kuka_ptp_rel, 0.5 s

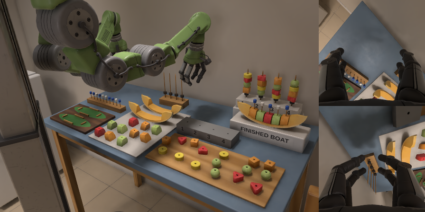R joints -25 28 47 34 143 135 -34, 568 93 166, -5 21 -98, -97 -23 0, 29, tips 18 -23 147, 18 23 146, -18 23 146, -18 -23 146. L joints 45 -28 79 74 119 149 -124, 363 479 175, 15 14 -98, 94 -31 10, 126, tips 18 74 147, 18 -74 147, -18 -74 147, -18 74 147. Torso joints 716. Base. Camera 37 -910 583, 31 85 -43, 92 -38 -8

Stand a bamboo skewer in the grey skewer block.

R: PTP_REL {A1 -2.03, A2 -1.53, A3 -8.87, A4 6.33, A5 6.31, A6 -11.21, A7 18.56}
R: GRIP(29.8)
